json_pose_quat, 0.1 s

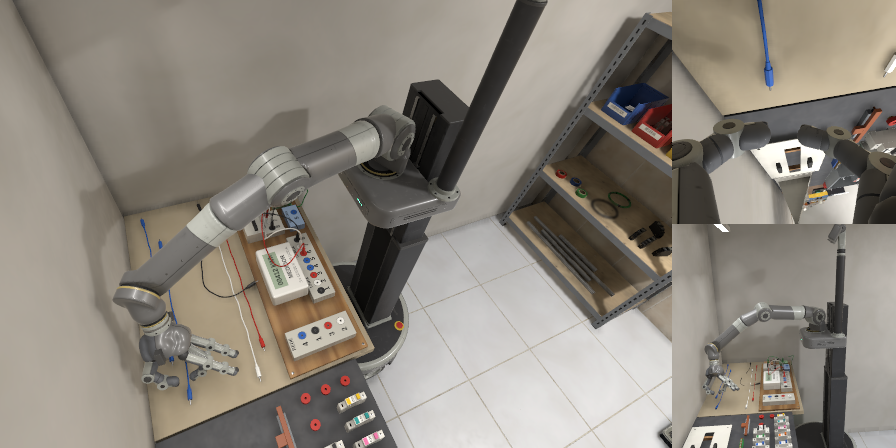R 719 306 957, -9 48 -87, -98 12 17, 25, tips 0 -25 158, 30 125 157, 0 23 160, -30 125 157. Base. Camera 590 678 1952, -34 -55 -76, -91 40 11
{"arm": {"position": [0.719, 0.306, 0.957], "rotation": [0.123, -0.624, 0.740, 0.219], "gripper": 0.025, "thumb": [0.000, -0.025, 0.158], "index": [0.030, 0.125, 0.157], "middle": [0.000, 0.023, 0.160], "ring": [-0.030, 0.125, 0.157]}, "base": [0.000, 0.000, 0.000]}

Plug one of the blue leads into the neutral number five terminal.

{"arm": {"position": [0.724, 0.305, 0.922], "rotation": [0.129, -0.623, 0.740, 0.217], "thumb": [0.000, -0.026, 0.158], "middle": [0.000, 0.024, 0.160], "ring": [-0.030, 0.124, 0.157]}}
